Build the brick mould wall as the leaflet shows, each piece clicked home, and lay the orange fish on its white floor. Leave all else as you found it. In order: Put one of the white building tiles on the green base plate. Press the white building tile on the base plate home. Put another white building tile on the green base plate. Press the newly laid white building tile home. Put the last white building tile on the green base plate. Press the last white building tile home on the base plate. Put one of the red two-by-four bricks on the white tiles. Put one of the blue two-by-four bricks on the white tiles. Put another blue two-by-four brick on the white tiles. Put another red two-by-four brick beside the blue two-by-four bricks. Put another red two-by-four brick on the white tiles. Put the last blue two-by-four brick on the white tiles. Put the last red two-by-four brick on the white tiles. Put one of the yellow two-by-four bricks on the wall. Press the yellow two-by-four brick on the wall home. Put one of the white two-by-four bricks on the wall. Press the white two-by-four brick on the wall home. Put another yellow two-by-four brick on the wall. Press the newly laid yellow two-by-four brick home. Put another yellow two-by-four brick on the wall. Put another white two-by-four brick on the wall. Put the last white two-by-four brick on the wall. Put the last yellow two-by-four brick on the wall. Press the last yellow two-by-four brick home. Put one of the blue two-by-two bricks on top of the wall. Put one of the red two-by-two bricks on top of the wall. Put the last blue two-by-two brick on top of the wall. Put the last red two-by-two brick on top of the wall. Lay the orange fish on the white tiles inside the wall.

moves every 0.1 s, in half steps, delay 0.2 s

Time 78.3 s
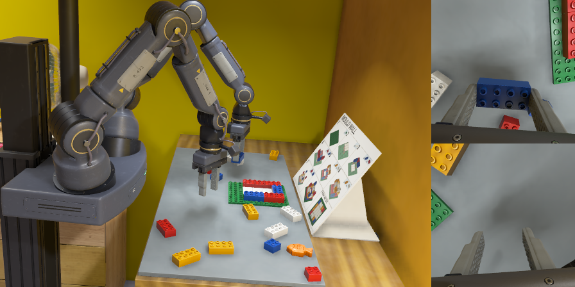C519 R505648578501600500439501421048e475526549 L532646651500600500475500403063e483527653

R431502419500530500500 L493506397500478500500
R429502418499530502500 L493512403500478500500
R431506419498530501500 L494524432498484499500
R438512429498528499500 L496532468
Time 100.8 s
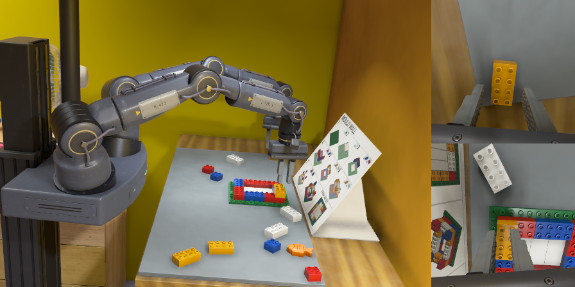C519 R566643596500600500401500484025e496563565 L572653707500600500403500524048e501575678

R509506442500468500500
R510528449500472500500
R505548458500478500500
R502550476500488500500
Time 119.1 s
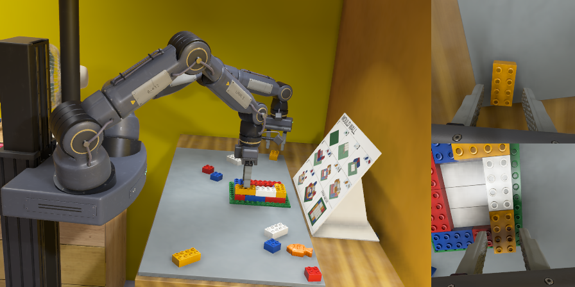C519 R537648601500600500498500400040e487544561 L572653707500600500403500524048e501575678

hold
hold
hold
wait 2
R496504499
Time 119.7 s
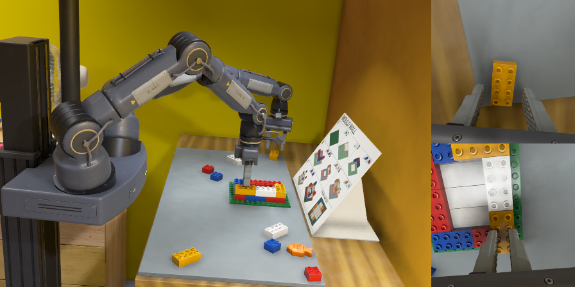C519 R537648601500600500498500400013e487544561 L572653707500600500403500524048e501575678

R494508498
R494510498
R498510499
R499510498
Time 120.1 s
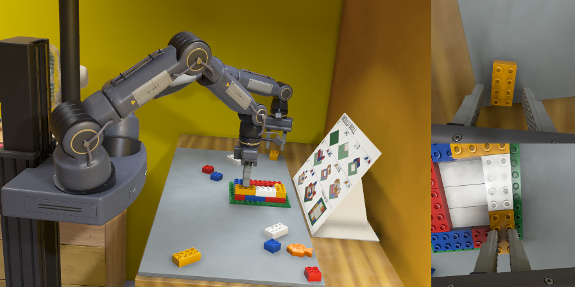C519 R536649601500600500498500400013e487544561 L572653707500600500403500524048e501575678

R499510498
R499514498
R499518498
R499522498
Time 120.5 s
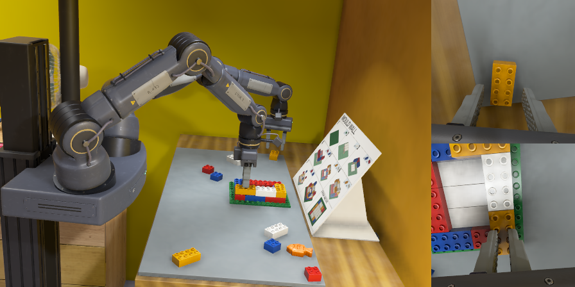C519 R536650601501600500498500400013e488544561 L572653707500600500403500524048e501575678

R499524498
R499526498
R499528498
R499532498
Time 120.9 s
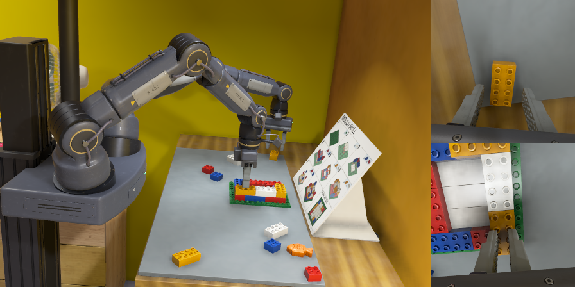C519 R536650601500600500498500400013e488545561 L572653707500600500403500524048e501576678

R499536498
hold
hold
R499514498 L501514498
R499496498 L502526499
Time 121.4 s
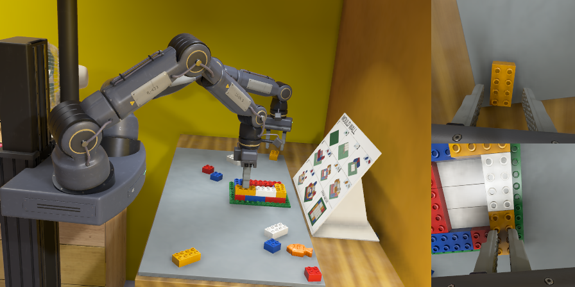C519 R536650601500600500498500400013e488545562 L572653707500600500403500524048e501576678

R499490498 L501528498
L497522497500500500470
L494514498
L496508499
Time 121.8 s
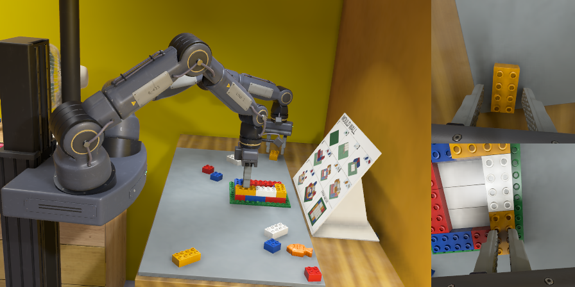C519 R537649601500600499498499400013e488545561 L573658707500600500403500524048e502579678

hold
hold
hold
hold
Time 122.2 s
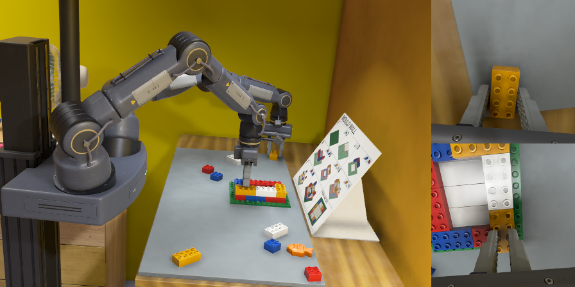C519 R536649601500600500498500400013e487544561 L572660707500600500403500524031e502580678

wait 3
L497502497
hold
hold
R501486490500496500535 L497482497
R505472474500492500500 L496462493
R515476446502480501500 L495442480500498500500
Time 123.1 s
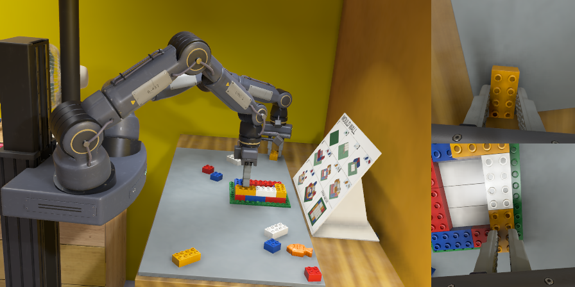C519 R536648601500600500499500400013e487544561 L572660706500600500403500524031e502580678

R526488420502468501500 L494436461
R532498407500464500500e520498427 L493448436500496500500
R533500403500462500500 L490466416500494500500
R533500403500460500500 L489484404500492500500
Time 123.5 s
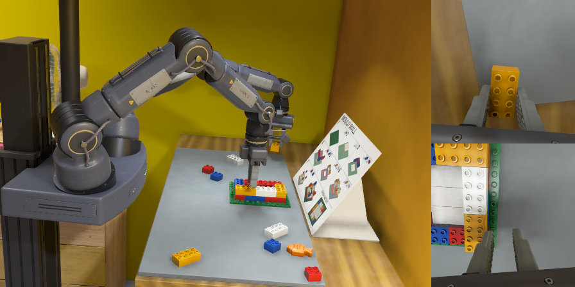C519 R541644588500600500516500401030e488541552 L572648701500600500403500523031e500570677

R532502407500462500500 L488496399500492500500
R532502405498462499500 L487500397500492500500
R532504405498462499500 L487500395500492500500
R529516415501466498500 L489500395500494500500
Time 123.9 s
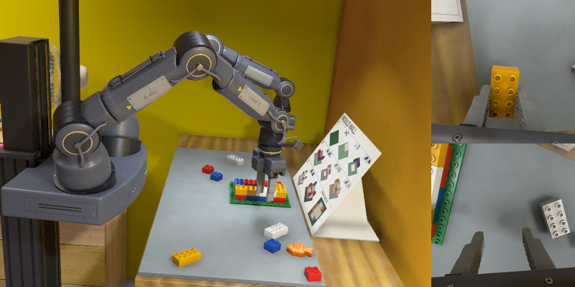C519 R549644567500600500544500410048e492542536 L570645680500600500401500517031e498556672

R524532428501472498500 L490500398500494500500
R512544456500482500500 L489502397498492499500
R505544481500492500500 L489502397498492499500
R499528496 L489500397500492500500
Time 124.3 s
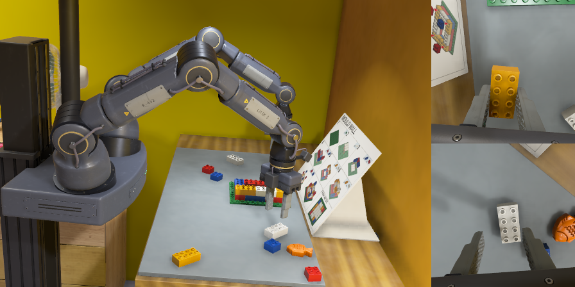C519 R555648550500600500564500423048e494546525 L568644657500600500401500512031e499549663

R499510498 L489500397500492500500
L488500399500494500500
L488504408500494500500
L492510431
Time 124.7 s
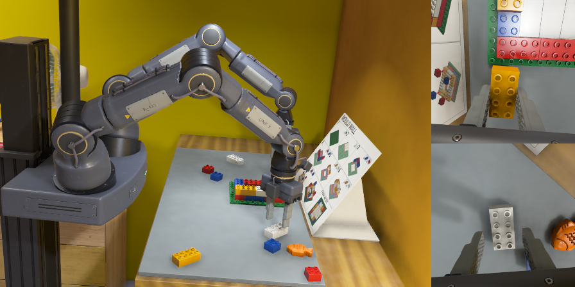C519 R555653549500600500566500425048e496549524 L566644635500600500400500506031e500546653

L493514457498496499500
L495510480
L498504493
hold
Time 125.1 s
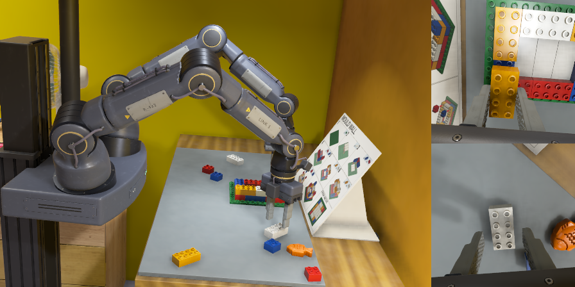C519 R555653549500600500566500425048e496549524 L564646621500600500400500502031e502545645

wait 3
R498502501
L499502502
hold
hold
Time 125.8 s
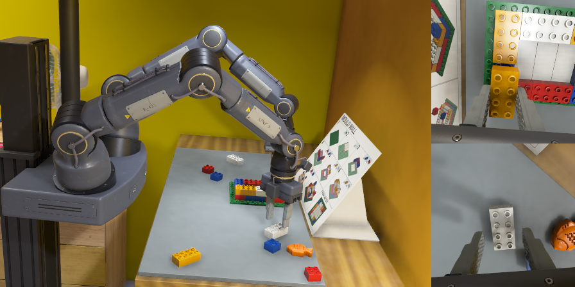C519 R555653549500600500566500425048e496549524 L565646621500600500400500502031e502546645

hold
L498508499
L498514499
L498520499
L498520499
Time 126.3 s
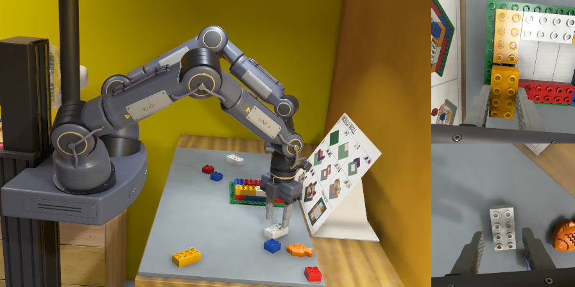C519 R555653549500600500566500425048e496549524 L565648621500600500400500502031e503546645

L498518499
L499516498
L499514498
L498512499
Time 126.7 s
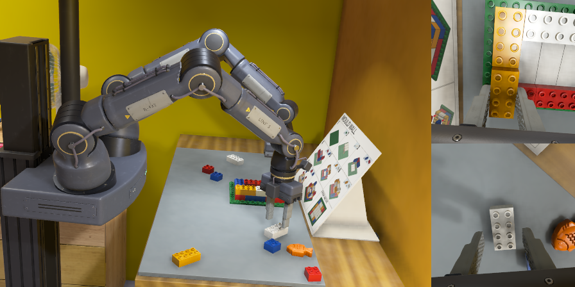C519 R555653549500600500566500425048e496549524 L565652621500600500400500502031e504548644

L498512501
L498518501
L498522501
L498524501
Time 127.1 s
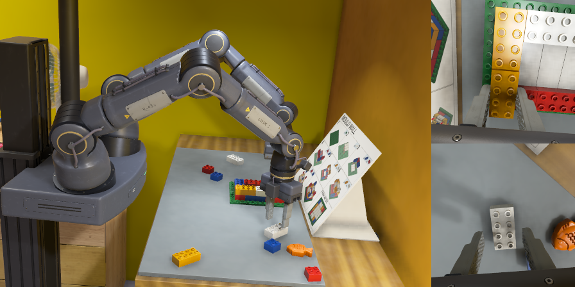C519 R555653549500600500566500425048e496549524 L565653621501600499400501502031e505549644

hold
hold
R500512500 L498510501
R502526501 L498502501502500501510
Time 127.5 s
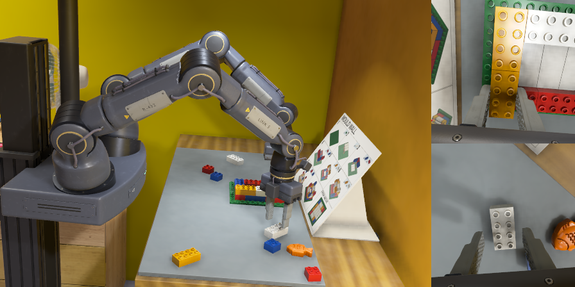C519 R555653549500600500566500425048e496550524 L565653621500600499400500502031e505550644

R502528501 L498500501
R498524501500500500470 L498500501500500500500
R498516501
R498510499
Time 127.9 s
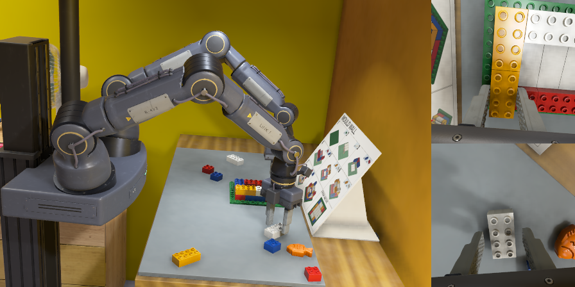C519 R556658549500600500566500425048e498552524 L565654621500600500400500502040e505550644

hold
hold
hold
L498500499
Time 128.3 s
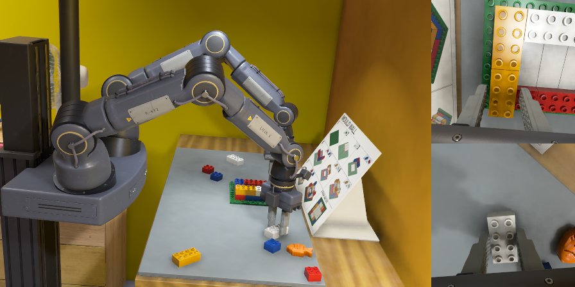C519 R556660549500600500566500425031e498554525 L565653621500600500400500502041e505550644

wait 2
R498480501 L498480499
R496456507500498500500 L495460505500498500507
R489440524500492500500 L482452526500492500500
R482438543500484500500 L471458552500484500500
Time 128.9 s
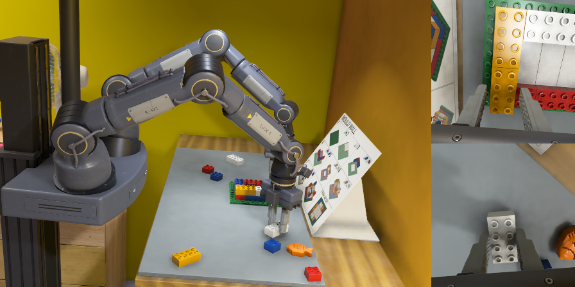C519 R556657549500600500566500425031e498553525 L565650621500600500400500502041e504549644

R473454567500474500500 L463474575500476500500
R468476587500468500500 L456490585500472500500
R465492596500464500500 L452500593500472500500
R462500602500462500500 L449500596500472500500
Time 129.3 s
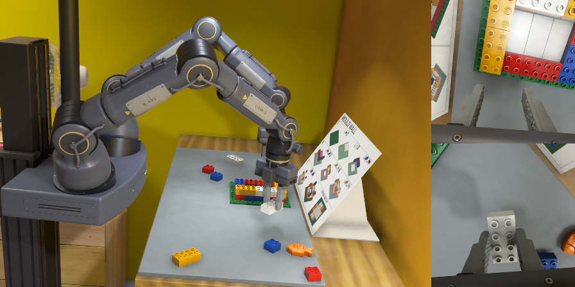C519 R551645561500600500577500436031e494545528 L558643634500600500401500488048e497540650

R462502602500462500500 L450502594500472500500
R462502602500462500500 L450502592500470500500
R463502600502464501500 L453500591502470501500
R463500600502462499500 L452500593502470501500
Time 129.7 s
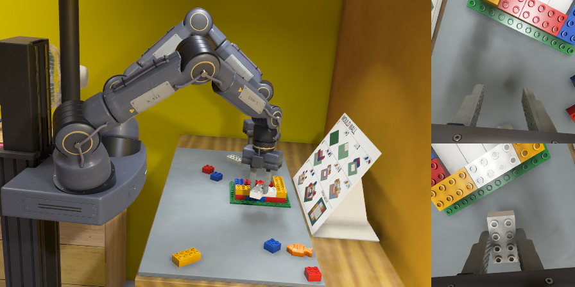C519 R544645584500600500592500460031e494544538 L548643655501600499406500466048e489534660

R464500594501464498500 L451502590500472500500
R465504592500466500500 L451504590500472500500
R473510569500474500500 L459522576500476500500
R482514543500482500500 L470544556499482502500
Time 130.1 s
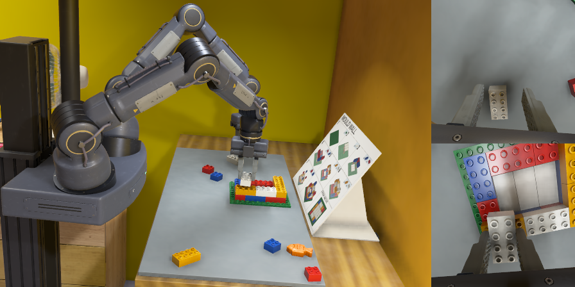C519 R536645605500600500599500487031e493547551 L537643675501600500416500446048e481531668

R493510519 L484550529499490502500
R496504505502498501500 L493544511
R499500498 L496524501
hold
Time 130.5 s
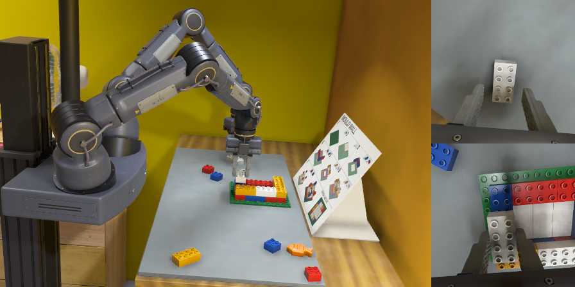C519 R533647614500600499600500498031e493551558 L532651686500600499423499437048e481535673

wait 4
L499500498
L499500496
hold
hold
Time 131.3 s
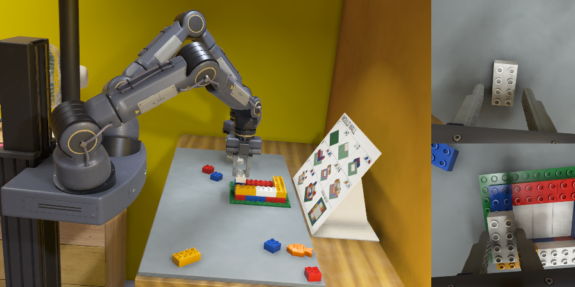C519 R533647614500600500600500498031e493551558 L532653686500600499423499437048e482536674

hold
R498508499
R498516499
R501520498
R501520498
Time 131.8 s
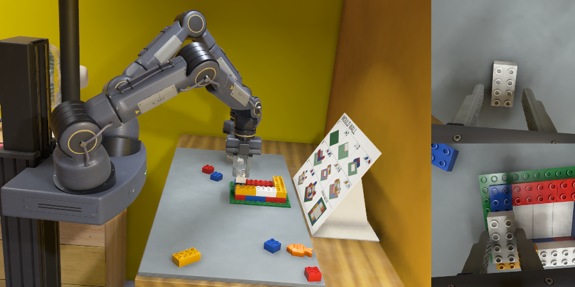C519 R533647614500600500600500498031e493551558 L532653686500600499423499437048e482536674

R499518498
R499514498
R497512497
R499512498
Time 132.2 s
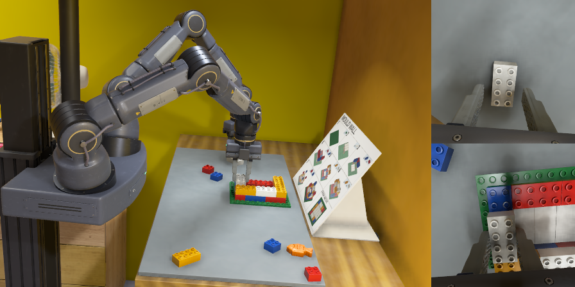C519 R533651614500600500600500498031e494553559 L532653686500600499423499437048e482536674

R499514498
R499520498500500500500
R497524497
R497528497
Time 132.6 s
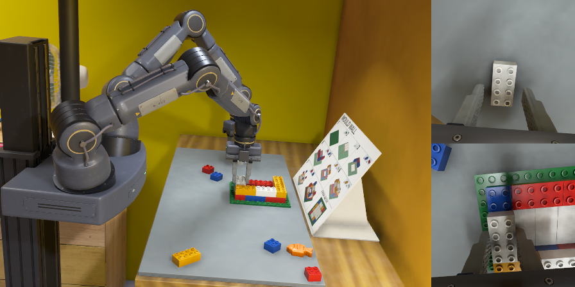C519 R533652614500600500600500498031e494554559 L532653686500600499423499437048e482536674

hold
hold
R497510497
R497496497
R497492497
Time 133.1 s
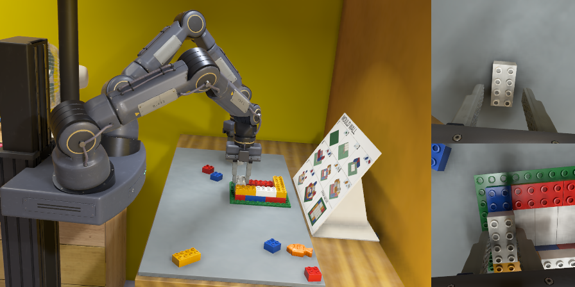C519 R533652614500600500600500498031e494554559 L532653686500600499423499437048e482536674

hold
hold
R498500499
hold
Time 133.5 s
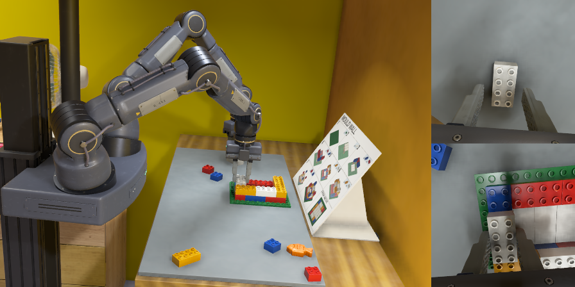C519 R533651614500600500600500498031e494553559 L532653686500600499423499437048e482536674

R496504499
R497508497
R497510497
R499512498
R499512498
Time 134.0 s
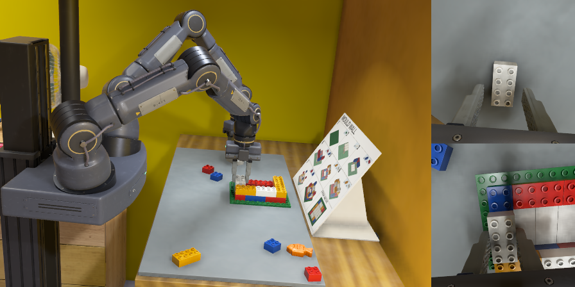C519 R533652614500600500600500498031e494553559 L532653686500600499423499437048e482536674

R499516498
R499520498
R499524498
hold
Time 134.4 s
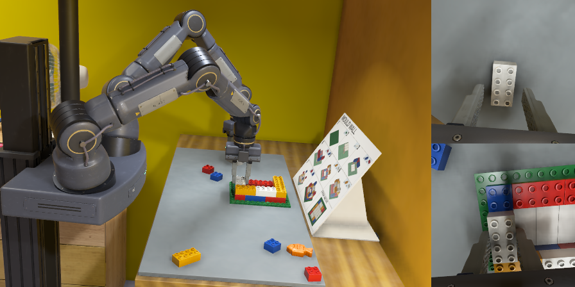C519 R533653614500600500600500498031e494554559 L532653686500600499423499437048e482536674

hold
R499510498 L499514498
R499502498500500500510 L499526498
R499500498 L499528498
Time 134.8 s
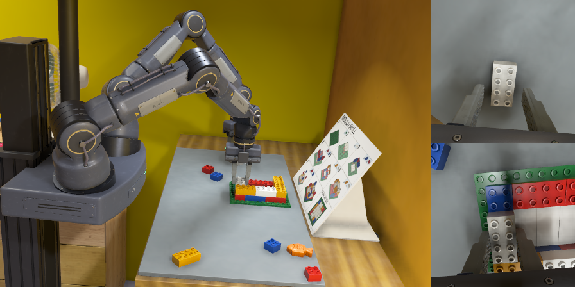C519 R533653614500600500600500498031e494554559 L532653686500600499423499437048e482536674

L499522498502498499470
L497516497
L497510497500500500500
L498504499
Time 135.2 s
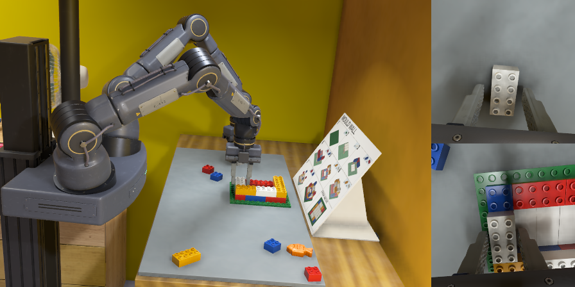C519 R533653614500600500600500498041e494554559 L532659686500600500423500436048e485539674

hold
hold
hold
hold
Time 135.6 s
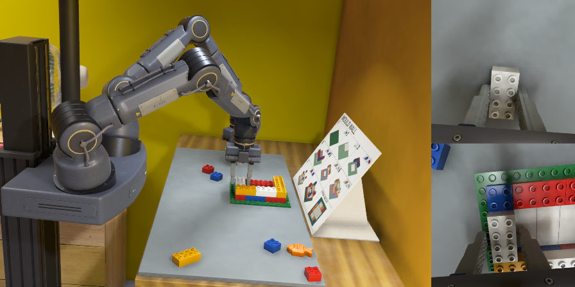C519 R533653614500600500600500498041e494554559 L532660686500600500423500436031e485540674

hold
R498480499 L499478496
R495460495500500500507 L500456492500498500500
R488458470501506498500 L504440476500490500500
R478470442500514500500 L512438458500482500500
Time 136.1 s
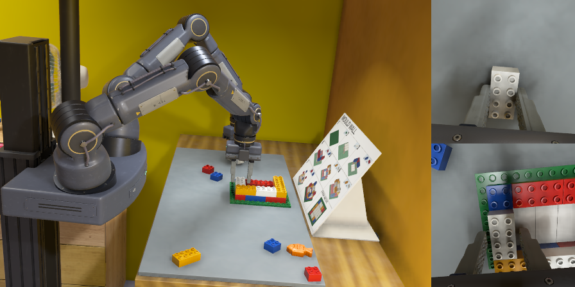C519 R533650614500600500600500498041e494553559 L532657685500600500423500436031e484539674

R473482418500520500500e486452436 L520452433500474500500
R468494406500522500500 L525476416500468500500
R465500399500524500500 L530490406500464500500e525490440
R465500401500524500500 L530498406500462500500
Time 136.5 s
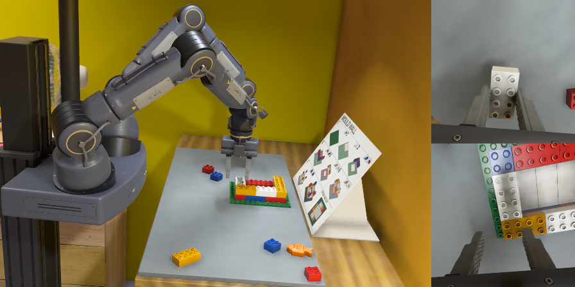C519 R528644600500600500599500487048e491543549 L536645674500600500434500425031e481531668

R464500403500524500500 L530500406500462500500
R465502401499526502500 L529502408500462500500
R465502399499526502500 L530502405501462498500
R465502399500524500500 L530500406501462498500
